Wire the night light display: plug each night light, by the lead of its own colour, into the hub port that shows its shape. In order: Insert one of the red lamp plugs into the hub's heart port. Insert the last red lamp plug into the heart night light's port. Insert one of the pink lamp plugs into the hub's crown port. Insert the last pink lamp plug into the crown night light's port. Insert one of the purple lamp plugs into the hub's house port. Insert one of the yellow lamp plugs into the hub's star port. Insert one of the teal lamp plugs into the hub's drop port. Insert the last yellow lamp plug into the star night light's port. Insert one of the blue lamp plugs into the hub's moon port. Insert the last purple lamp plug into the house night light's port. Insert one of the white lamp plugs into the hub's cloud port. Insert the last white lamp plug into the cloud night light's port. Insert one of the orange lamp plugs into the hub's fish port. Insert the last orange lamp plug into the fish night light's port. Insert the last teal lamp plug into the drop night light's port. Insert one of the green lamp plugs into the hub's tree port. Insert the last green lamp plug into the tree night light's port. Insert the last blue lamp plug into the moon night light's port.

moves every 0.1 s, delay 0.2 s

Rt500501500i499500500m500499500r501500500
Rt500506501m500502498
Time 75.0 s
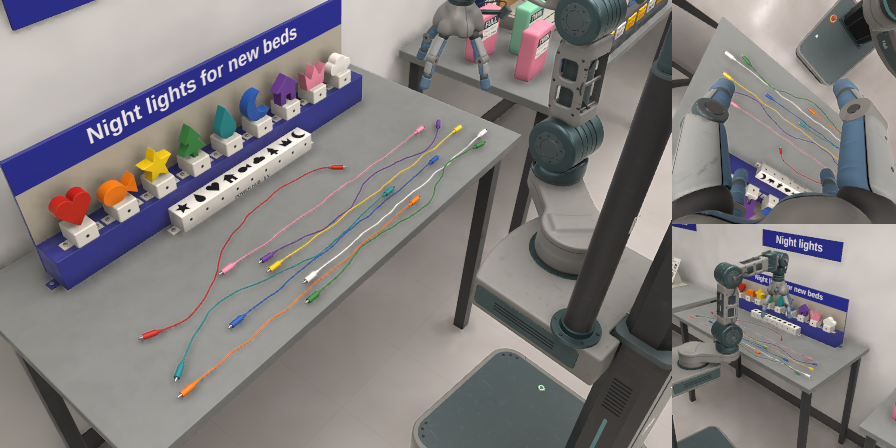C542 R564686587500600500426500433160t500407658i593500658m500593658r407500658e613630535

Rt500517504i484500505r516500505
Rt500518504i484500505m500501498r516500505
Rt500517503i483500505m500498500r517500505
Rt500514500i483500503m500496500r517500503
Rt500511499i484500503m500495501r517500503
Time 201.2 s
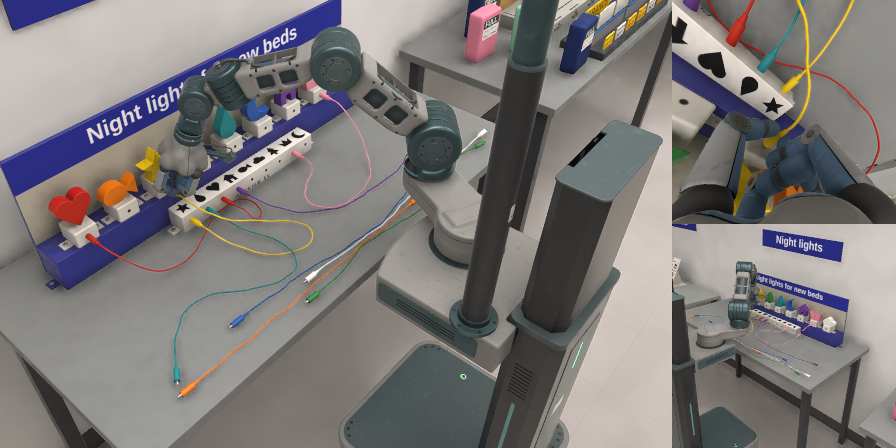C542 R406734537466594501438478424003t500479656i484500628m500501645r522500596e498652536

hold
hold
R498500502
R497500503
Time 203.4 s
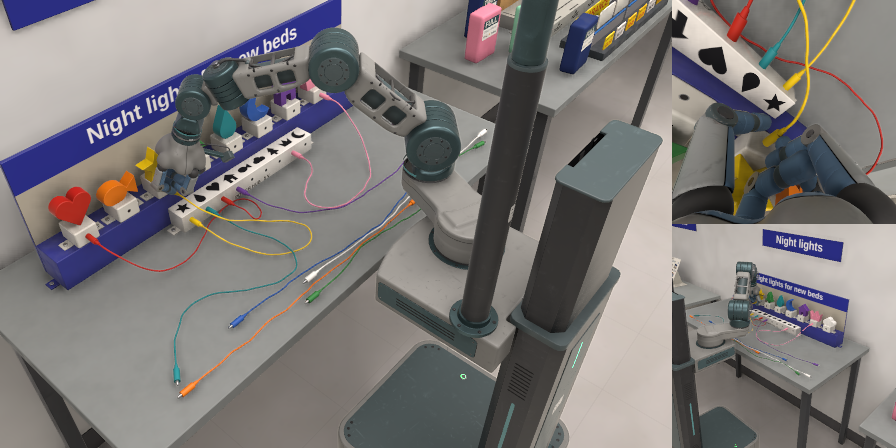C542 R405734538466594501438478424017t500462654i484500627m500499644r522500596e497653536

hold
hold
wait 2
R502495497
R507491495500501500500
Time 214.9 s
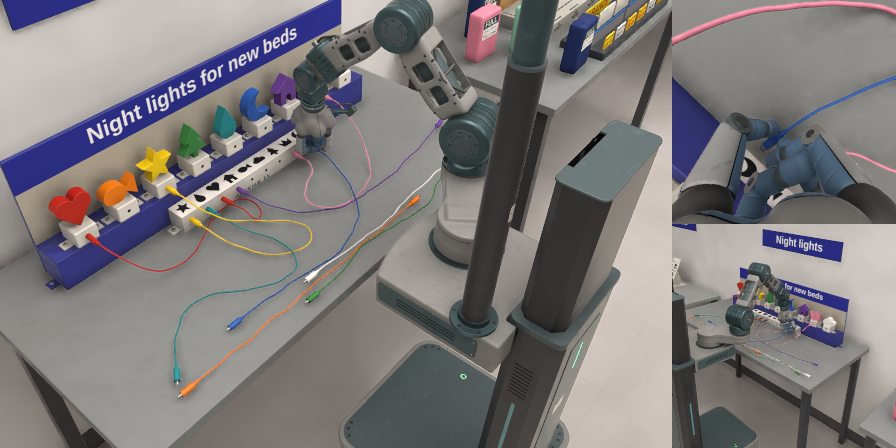C542 R483754605497598520436514424003t500479657i484500628m500501645r522500596e531646560

hold
R498499501
hold
hold
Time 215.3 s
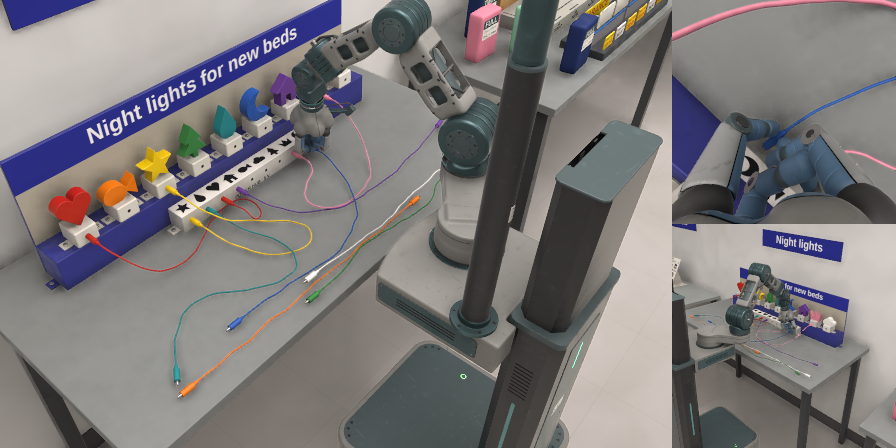C542 R482754605498598520436514424003t500479657i484500628m500501645r522500596e531646561

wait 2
R498500502
R497500502
R496499503
R496499503
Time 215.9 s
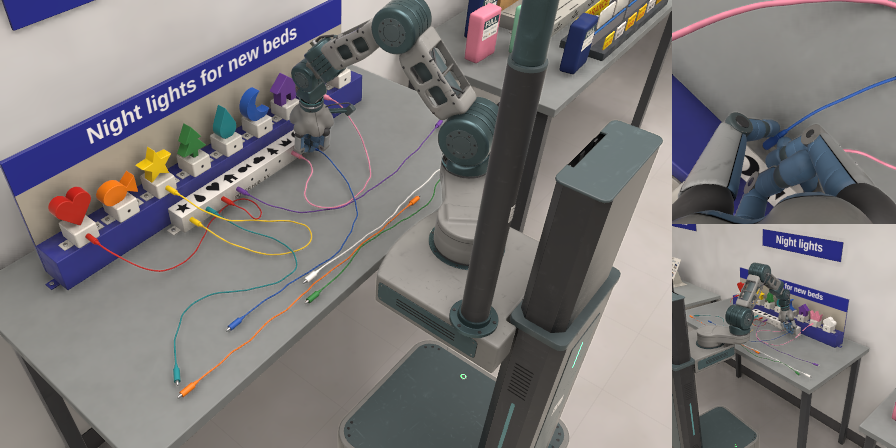C542 R482754606498598520436514424003t500479657i484500628m500501645r522500596e530646561

Re501504501
R497500503
hold
hold
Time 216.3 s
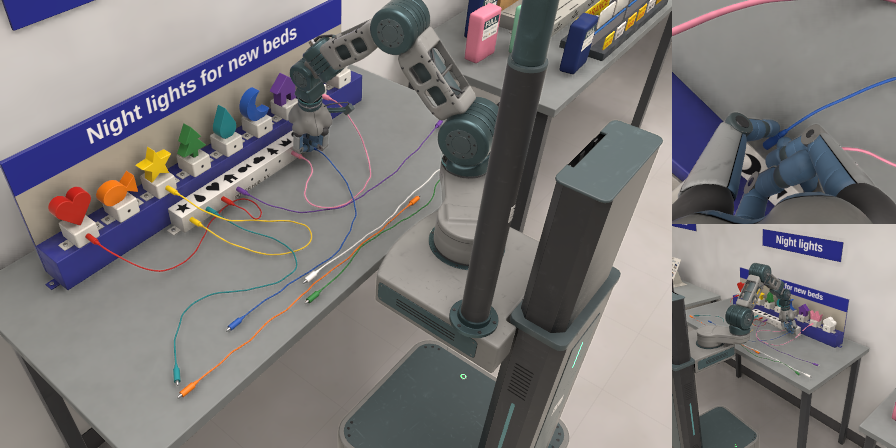C542 R481754606498598520436514424003t500479657i484500628m500501645r522500596e530647561

R499499501
R500499499
hold
hold
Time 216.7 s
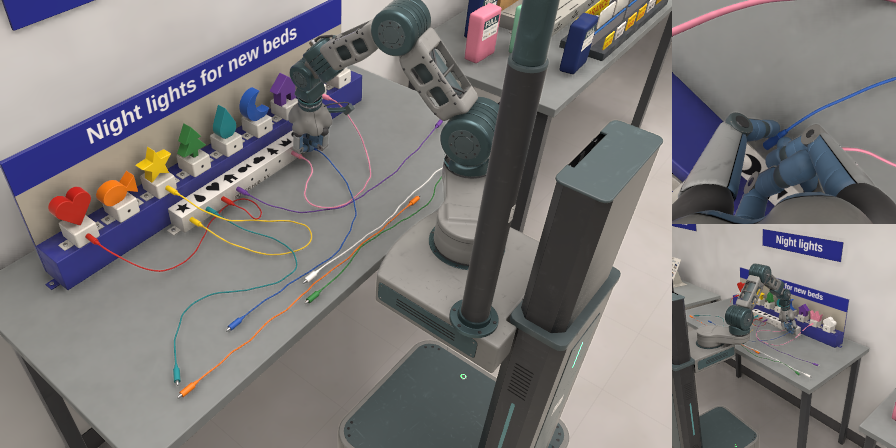C542 R481754606498598520436514424003t500479657i484500628m500501645r522500596e530647561

Rt500487500m500491495
Rt500491497m500490492
Rt500491497
R501500500500500499500t500487499m500491493
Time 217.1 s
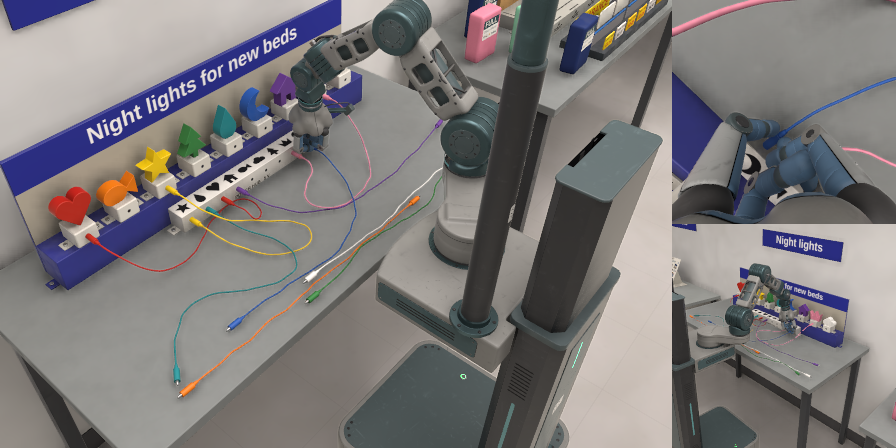C542 R481754606497598520436514424004t500478657i484500628m500501645r522500596e531647561

R501500500t500490502
Rt500493503
hold
hold
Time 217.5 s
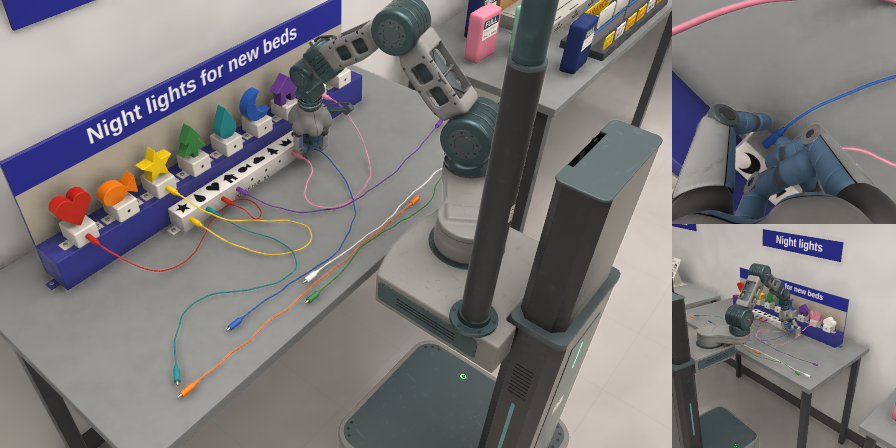C542 R481754606498598520436514424017t500462655i484500627m500499644r522500596e530647561

Rm500492493
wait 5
R501500501
hold
hold
hold
R501496498
R502490495
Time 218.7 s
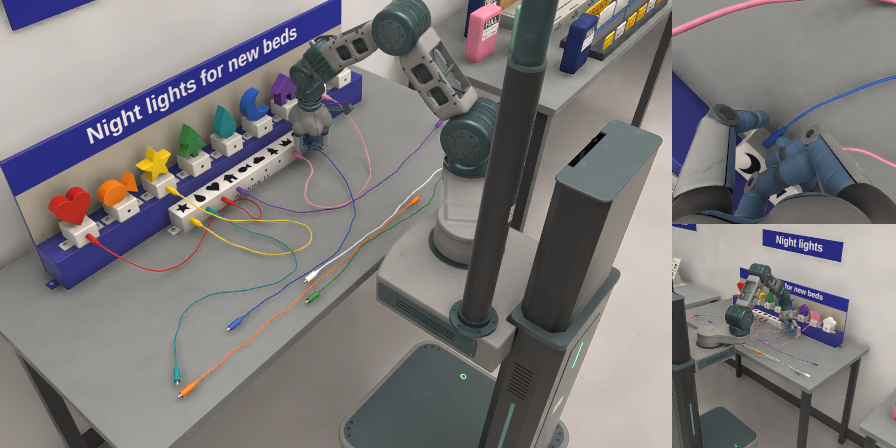C542 R481754606498598520436514424019t500461657i484500627m500499644r522500596e531647561

R502480491501503500500
R503470490502506500500
R504462492503511499500
R507459498503515498500
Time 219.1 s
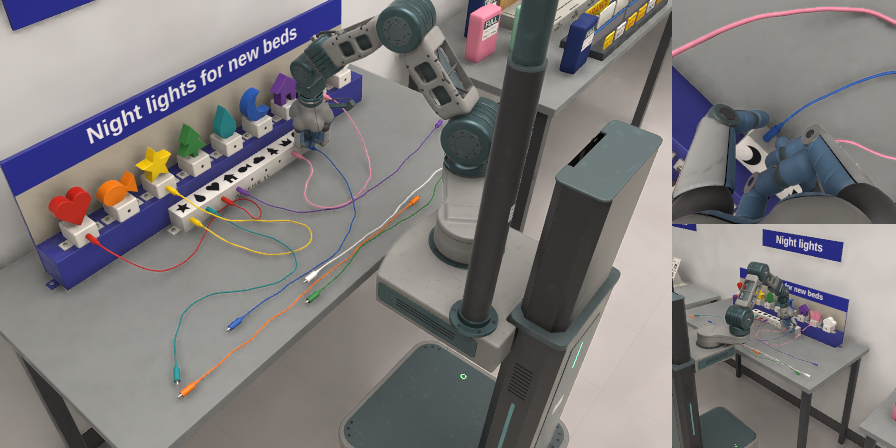C542 R482748604498598521434515427019t500461657i484500627m500498644r522500596e533645559

R512464505503517497500
R520473511504518497500
R529489516504518497500
R536504519503517496500
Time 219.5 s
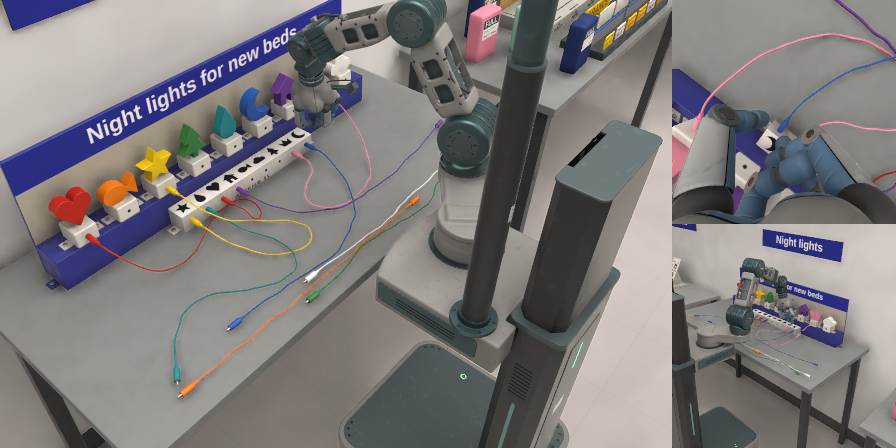C542 R487732604506597525420520443019t500461657i484500627m500498644r522500596e537639553

R539511522503517496500
R539512522503517496500
R539511521503517496500
R539511521503517496500
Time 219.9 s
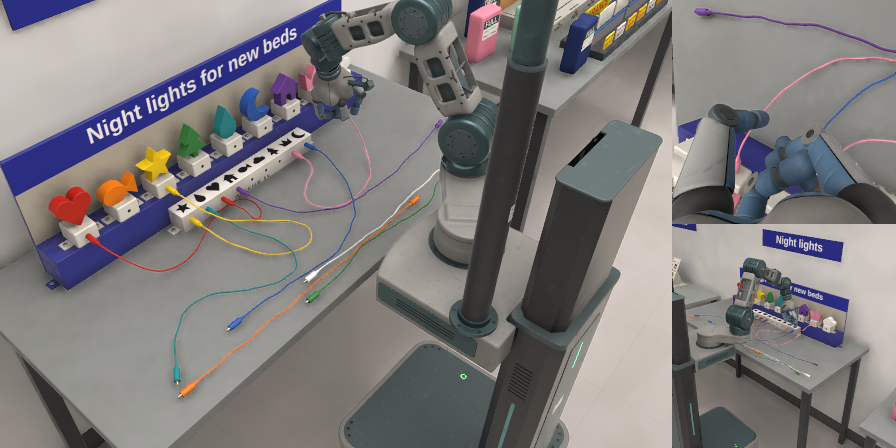C542 R503733612517595527409526467019t500461657i484500627m500498644r522500596e539638555

R539511521503517496500e503509514
R539511521502517496500
R540511521502517495500
R539511521502517495500
